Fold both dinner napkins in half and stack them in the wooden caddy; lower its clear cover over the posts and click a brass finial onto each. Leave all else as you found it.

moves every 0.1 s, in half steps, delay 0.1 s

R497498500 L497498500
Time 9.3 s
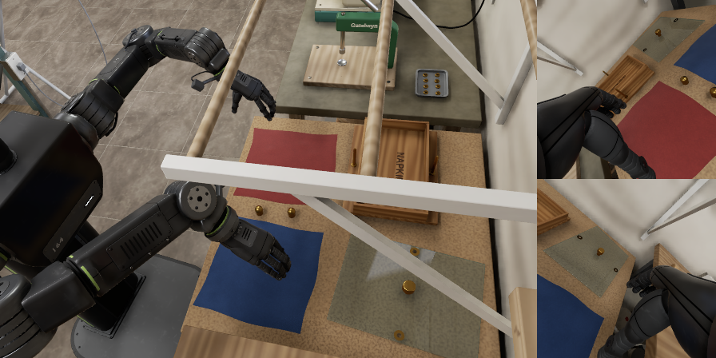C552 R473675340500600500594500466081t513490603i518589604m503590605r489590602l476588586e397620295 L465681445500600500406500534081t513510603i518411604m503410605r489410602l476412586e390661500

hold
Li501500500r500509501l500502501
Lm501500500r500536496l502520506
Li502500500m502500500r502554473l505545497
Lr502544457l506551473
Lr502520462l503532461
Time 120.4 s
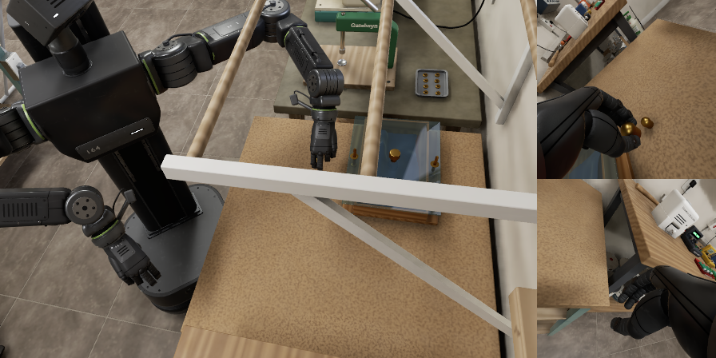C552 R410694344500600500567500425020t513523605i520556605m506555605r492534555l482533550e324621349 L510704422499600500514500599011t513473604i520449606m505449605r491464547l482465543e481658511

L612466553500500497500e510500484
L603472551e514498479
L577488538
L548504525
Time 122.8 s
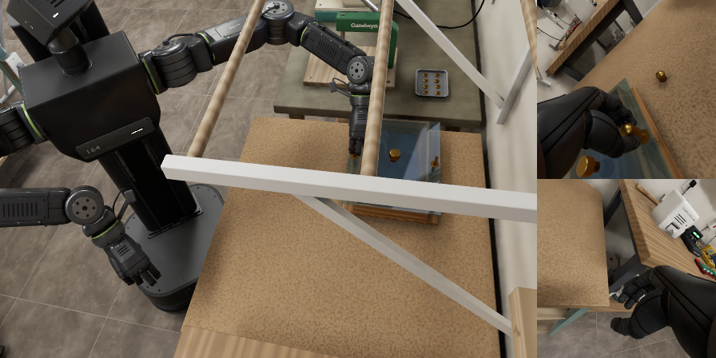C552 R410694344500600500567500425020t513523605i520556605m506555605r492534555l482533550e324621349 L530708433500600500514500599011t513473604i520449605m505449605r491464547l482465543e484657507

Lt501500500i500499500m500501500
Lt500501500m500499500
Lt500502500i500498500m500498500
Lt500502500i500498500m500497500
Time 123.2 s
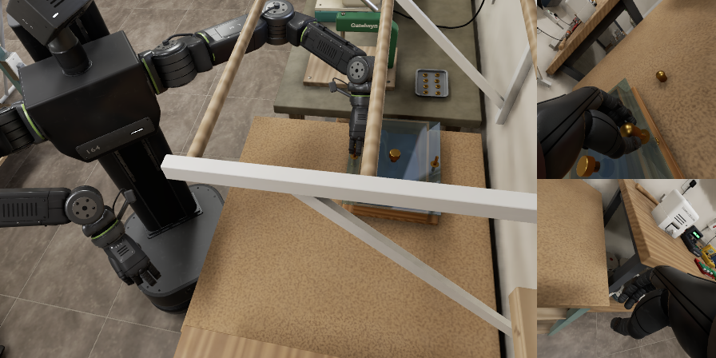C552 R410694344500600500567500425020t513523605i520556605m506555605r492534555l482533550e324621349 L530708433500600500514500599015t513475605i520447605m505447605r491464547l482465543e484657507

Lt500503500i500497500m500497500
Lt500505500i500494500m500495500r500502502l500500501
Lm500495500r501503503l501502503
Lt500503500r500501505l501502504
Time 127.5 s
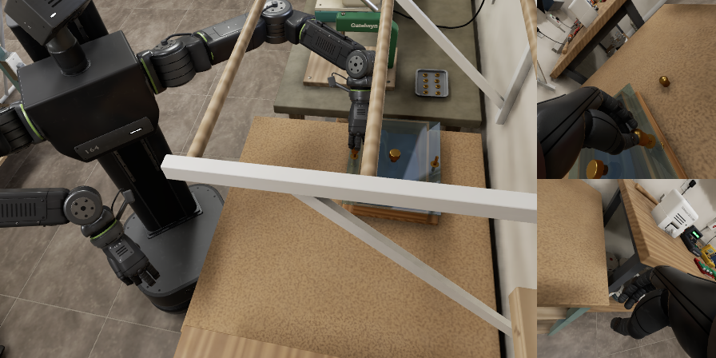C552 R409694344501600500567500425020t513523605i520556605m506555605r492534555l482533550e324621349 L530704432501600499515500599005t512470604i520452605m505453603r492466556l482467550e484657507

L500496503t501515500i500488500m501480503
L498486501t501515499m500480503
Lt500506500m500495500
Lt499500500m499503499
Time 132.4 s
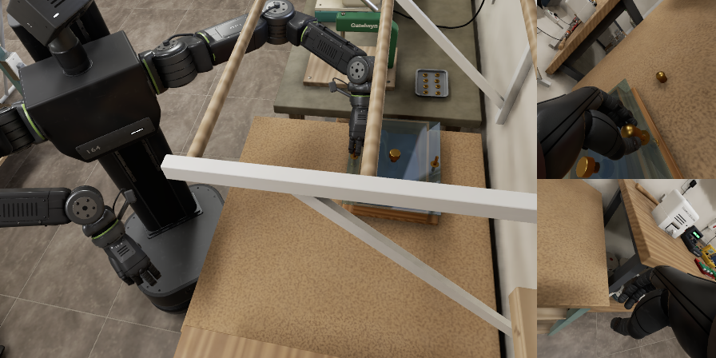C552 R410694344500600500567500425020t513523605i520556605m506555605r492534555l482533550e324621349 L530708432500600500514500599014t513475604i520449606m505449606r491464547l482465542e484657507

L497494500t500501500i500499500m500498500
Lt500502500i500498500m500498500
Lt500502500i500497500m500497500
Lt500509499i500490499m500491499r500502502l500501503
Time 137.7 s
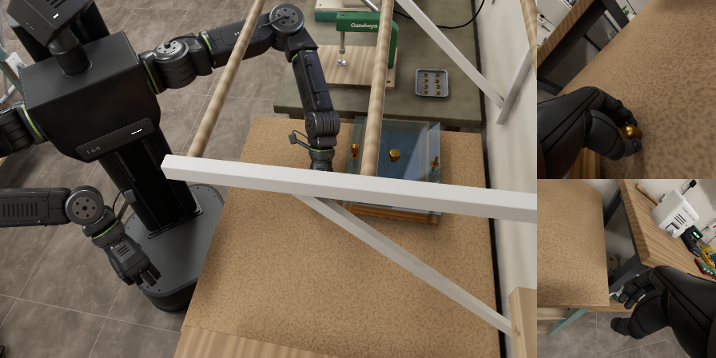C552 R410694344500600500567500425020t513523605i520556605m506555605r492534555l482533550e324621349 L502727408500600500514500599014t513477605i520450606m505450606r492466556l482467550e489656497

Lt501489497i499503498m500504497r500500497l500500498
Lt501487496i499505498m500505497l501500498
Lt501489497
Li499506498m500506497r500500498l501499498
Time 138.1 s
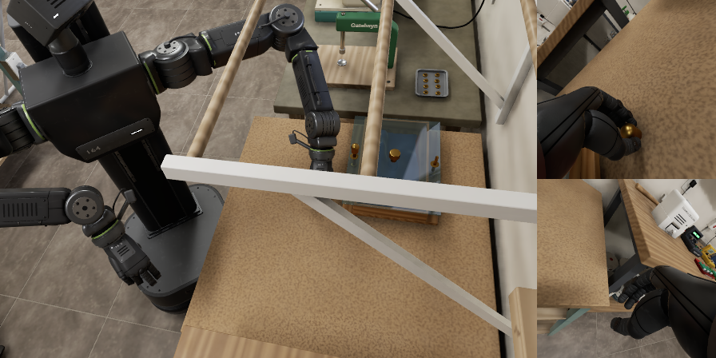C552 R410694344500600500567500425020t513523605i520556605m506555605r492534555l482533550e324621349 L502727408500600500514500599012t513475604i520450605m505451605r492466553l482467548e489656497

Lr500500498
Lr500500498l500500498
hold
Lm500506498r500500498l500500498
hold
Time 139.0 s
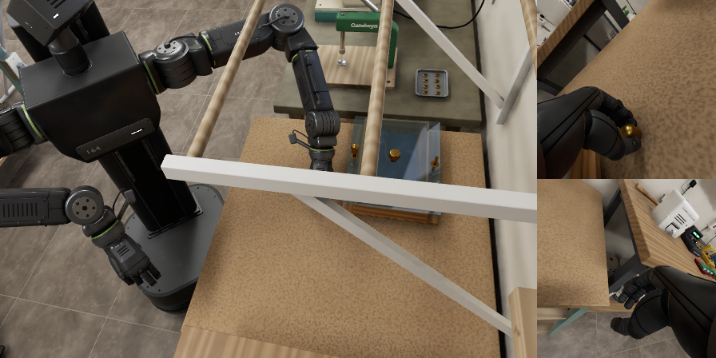C552 R410694344500600500567500425020t513523605i520556605m506555605r492534555l482533550e324621349 L502725408500600500514500599011t513475604i520451605m506451605r492466548l482466544e489656498

L521428504
L542418507r500499499l500499500
L562416510500496500500
L580422513500488500500
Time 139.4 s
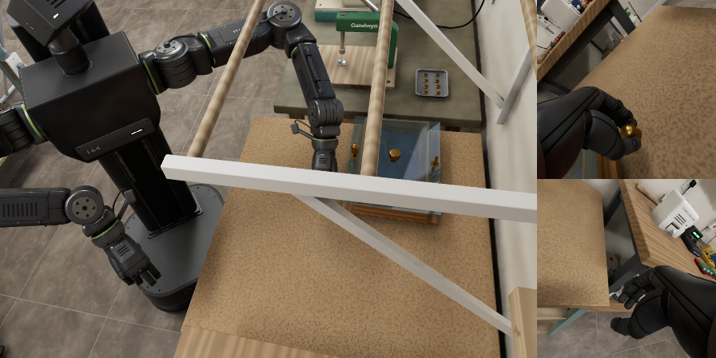C552 R410694344500600500567500425020t513523605i520556605m506555605r492534555l482533550e324621349 L507714408500600500514500599011t513475604i520451605m506451605r492465547l482465543e488655500

L592434516500478500500
L595452516500466500500
L593470517500458500500
L592480516500452500500
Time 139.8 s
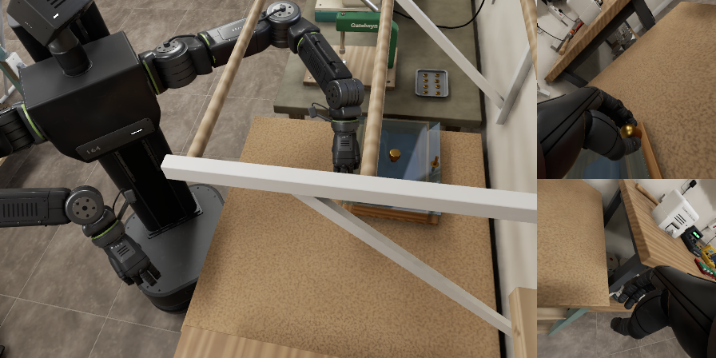C552 R410694344500600500567500425020t513523605i520556605m506555605r492534555l482533550e324621349 L521705411499600500501500600011t513475604i520451605m506451605r492465547l482465543e488654499

L589486515502450499500
L589488515500450497500
L589488515500450497500
L589488515500450497500
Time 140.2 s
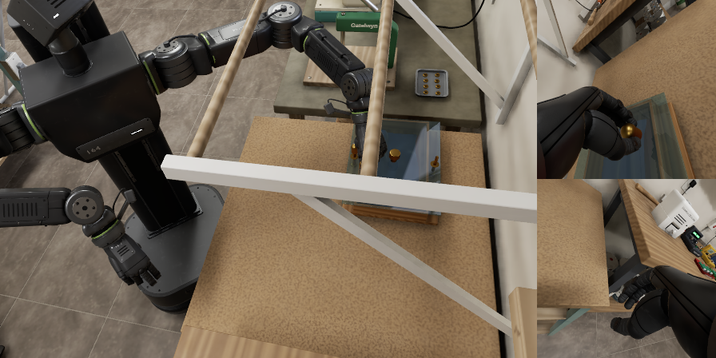C552 R410694344500600500567500425020t513523605i520556605m506555605r492534555l482533550e324621349 L534703413499600500478500598011t513475604i520451605m506451605r492465547l482465543e489654497

L591490514500450497500
L591490514500450497500
L591488514500450497500
Re502502499 L589488515499448498500e514486453
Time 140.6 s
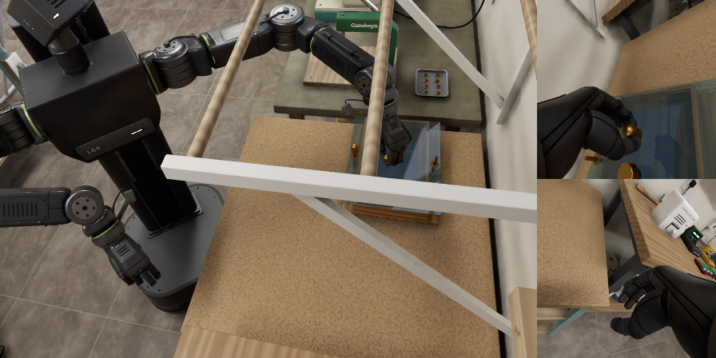C552 R410694344500600500567500425020t513523605i520556605m506555605r492534555l482533550e324621349 L551701416499600500449500586011t513475604i520451605m506451605r492465547l482465543e491653491

L589488515500448497500
L591486514500450497500
L589486515500450497500
L587488515500452497500
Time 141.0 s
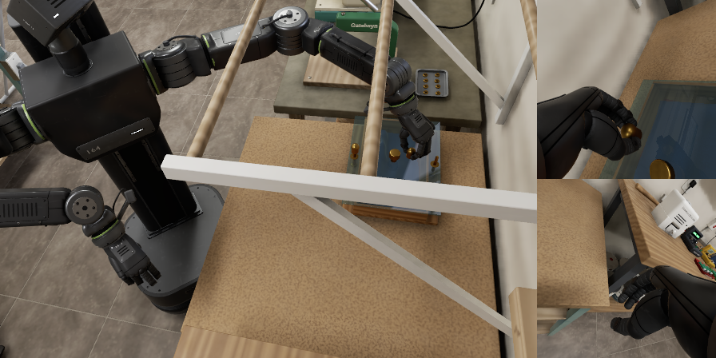C552 R410694344500600500567500425020t513523605i520556605m506555605r492534555l482533550e324621349 L566699418499600500428499569011t513475604i520451605m506451605r492465547l482465543e494651482

L580490513500454497500
L562502510500466497500
L538514506500476497500
L518516503
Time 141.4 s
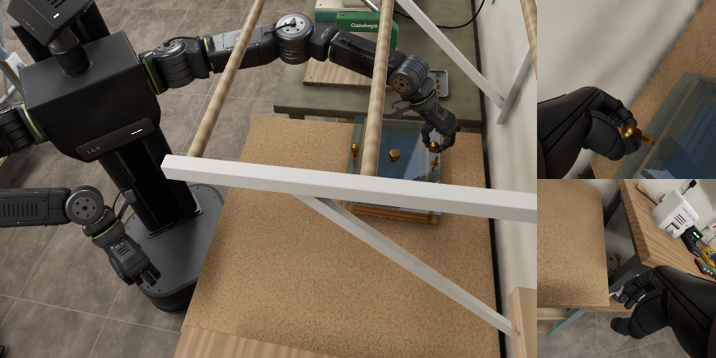C552 R410694344500600500567500425020t513523605i520556605m506555605r492534555l482533550e324621349 L578699420499600499414499551011t513475604i520451605m506451605r492465547l482465543e495650472

hold
hold
L498498501502500499500
hold
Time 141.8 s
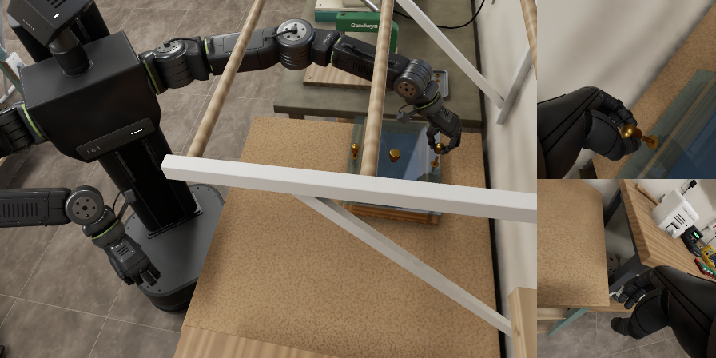C552 R410694344500600500567500425020t513523605i520556605m506555605r492534555l482533550e324621349 L580701421500600499412500547011t513475604i520451605m506451605r492465547l482465543e496651470

hold
hold
L498506501
L498514501
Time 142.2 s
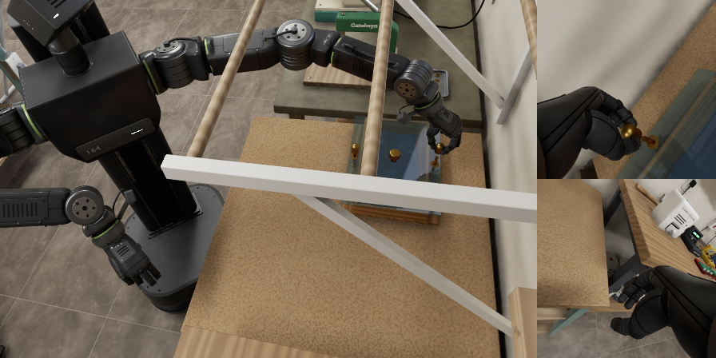C552 R410694344500600500567500425020t513523605i520556605m506555605r492534555l482533550e324621349 L580701421500600500412500547011t513475604i520451605m506451605r492465547l482465543e496651470

L498520501
L497520500
L497518500
L496516501
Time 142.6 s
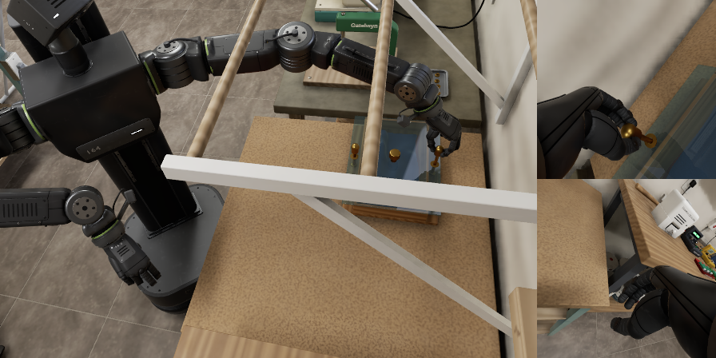C552 R410694344500600500567500425020t513523605i520556605m506555605r492534555l482533550e324621349 L581704421500600500412500547011t513475604i520451605m506451605r492465547l482465543e496652469

L496516501
L496514501
hold
L496504501
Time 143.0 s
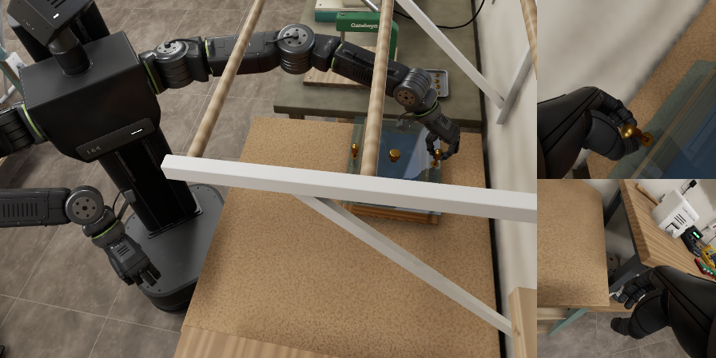C552 R410694344500600500567500425020t513523605i520556605m506555605r492534555l482533550e324621349 L581707421500600500412500547011t513475604i520451605m506451605r492465547l482465543e496653469

hold
Li499505499m499506497r499499500
hold
hold
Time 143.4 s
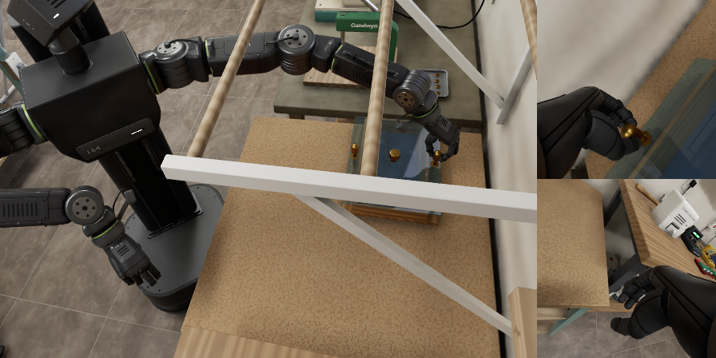C552 R410694344500600500567500425020t513523605i520556605m506555605r492534555l482533550e324621349 L580708421500600500412500547011t513475604i520451605m505451605r492464547l482465543e496653469

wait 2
L496496501
hold
L494494502
hold
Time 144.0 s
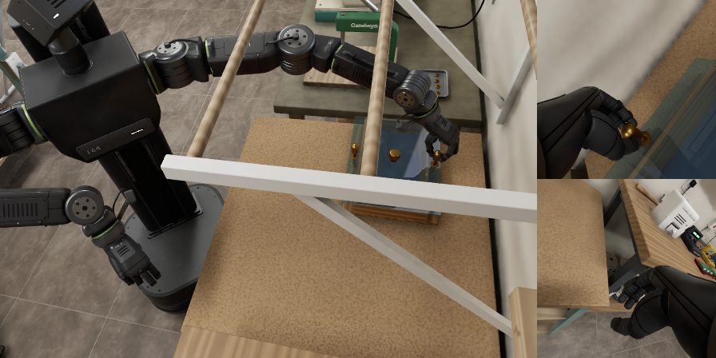C552 R410694344500600500567500425020t513523605i520556605m506555605r492534555l482533550e324621349 L580708421500600500412500547011t513475604i520451605m505451605r491464547l482464543e496653469

hold
L496496501
hold
Lt500495499i499503499m500503499
Lt499500500i500501500m500501500
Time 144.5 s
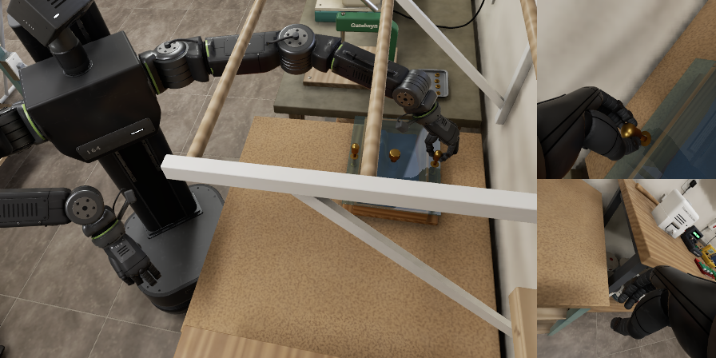C552 R410694344500600500567500425020t513523605i520556605m506555605r492534555l482533550e324621349 L580708421500600500412500547011t513474604i520451606m505451605r491464547l482464543e496653469

Lt500501500i500499500m500499500
Lt500501500i500498500m500498500
Lt500502500i500497500m500498500
Lt500503500i500497500m500497500
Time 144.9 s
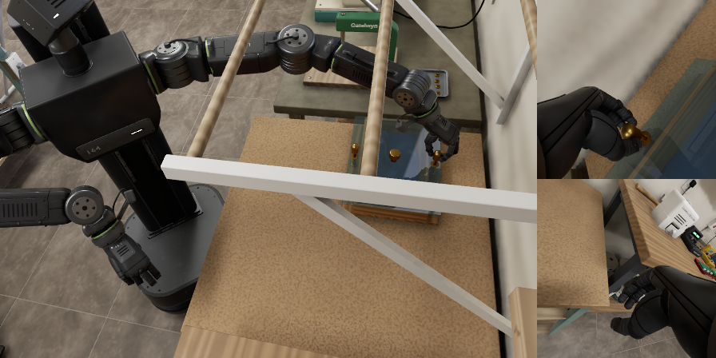C552 R410694344500600500567500425020t513523605i520556605m506555605r492534555l482533550e324621349 L580708421500600500412500547016t513477604i520448606m505448606r491464547l482464543e496653469

Lt500506500i500492500m500492500r500502502l500502502
Lr500502503l500501502
Lt500502500r500501505l501502504
Lr500500504
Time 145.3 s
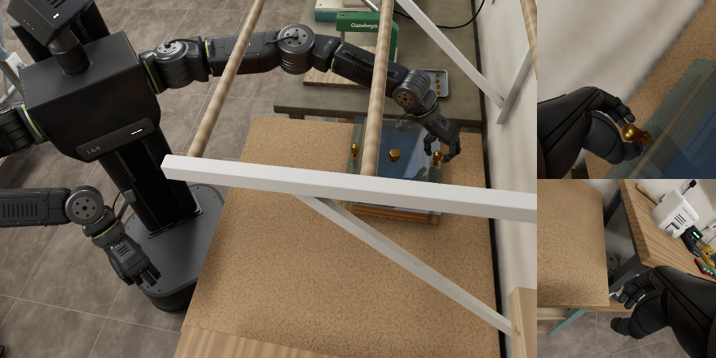C552 R410694344500600500567500425020t513523605i520556605m506555605r492534555l482533550e324621349 L580708421500600500412500547029t513482604i520441606m505441606r491466550l482466545e496653469

L496490501t500499500l500500501
L494478502r500500502l500500501
L494466502l500500501
L493460503r500500502
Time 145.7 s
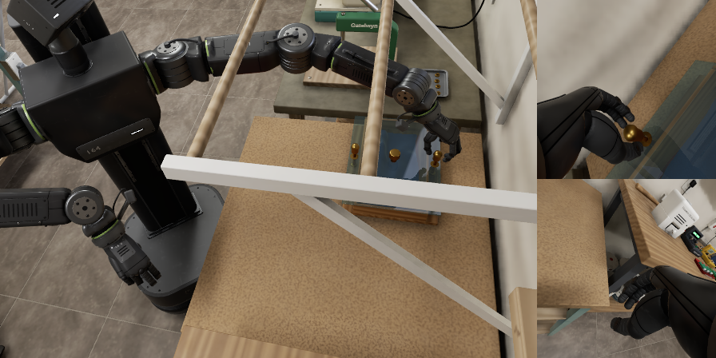C552 R410694344500600500567500425020t513523605i520556605m506555605r492534555l482533550e324621349 L580705421500600500412500547028t513481604i520440606m505440606r491466553l482467548e496652470

L494464502l500500501
L494476502l500500501
Lr500500501l500500501
hold
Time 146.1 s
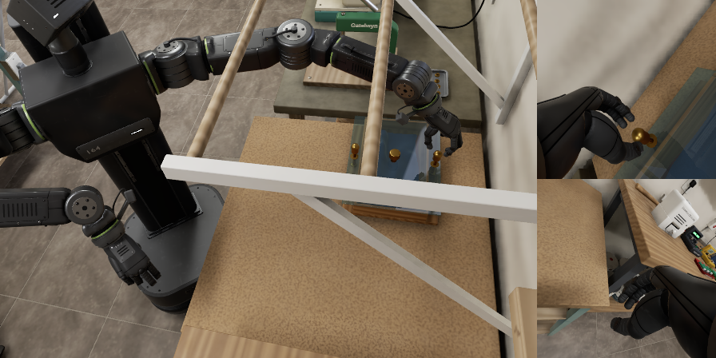C552 R410694344500600500567500425020t513523605i520556605m506555605r492534555l482533550e324621349 L580701421500600500412500547028t513481604i520440606m505440606r491466555l482467549e495651471

Ll501500501
hold
Lt500498500i500505499m500504499
Lt500496500i500507499m500506499
Lt500496500i500506500
Lt500496500i500504500m501504500
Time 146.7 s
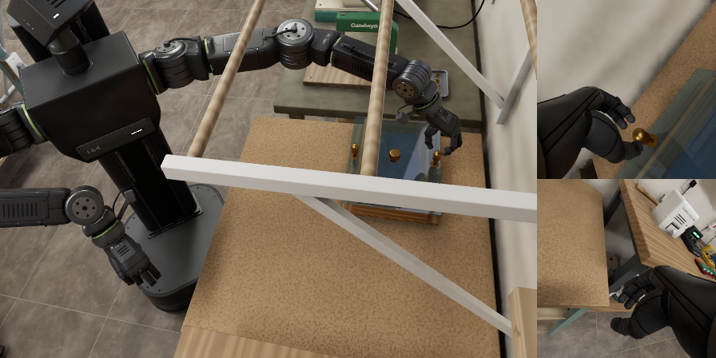C552 R410694344500600500567500425020t513523605i520556605m506555605r492534555l482533550e324621349 L580701421500600500412500547021t513479604i520445605m505445605r491466555l482467550e495651471

Lt500496500i500504500m501504500
Li500505500m500504500
Lt500496500m500504500
Lt500496500m500503500
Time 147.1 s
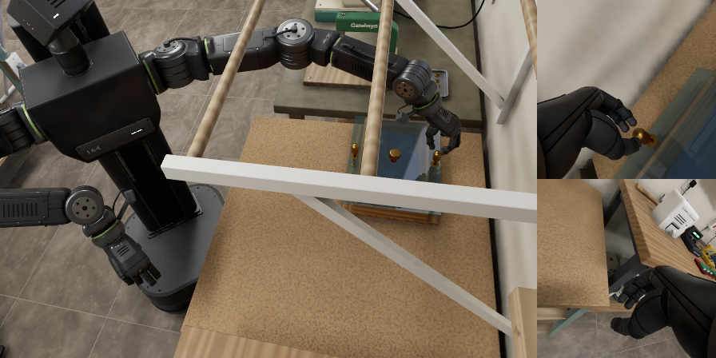C552 R410694344500600500567500425020t513523605i520556605m506555605r492534555l482533550e324621349 L580701421500600500412500547012t513474604i520450605m505449605r491466555l482467550e495651471

Lt500496500
Lt499500500i499501500
Lt500496499i499503499m500502499r500500499
Lt500499500i500501500m500501500r500501500
Lt500497500i500501500
